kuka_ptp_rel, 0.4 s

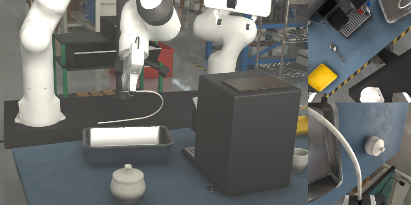R joints 85 28 -52 109 157 -31 -25, 549 -121 219, 62 -17 -76, 77 -4 64, 5. L joints 44 -26 -22 130 -4 71 -191, 475 211 391, 2 -12 -99, -57 -82 9, 80. Camera 1919 -439 652, -91 26 -32, 26 96 3

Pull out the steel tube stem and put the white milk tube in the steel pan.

R: PTP_REL {A1 -0.83, A2 1.99, A3 -2.02, A4 -1.57, A5 6.84, A6 -1.43, A7 -4.72}
R: GRIP(0.0)
L: PTP_REL {A1 0.02, A2 0.09, A3 -0.01, A4 -0.06, A5 0.02, A6 0.00, A7 -0.01}
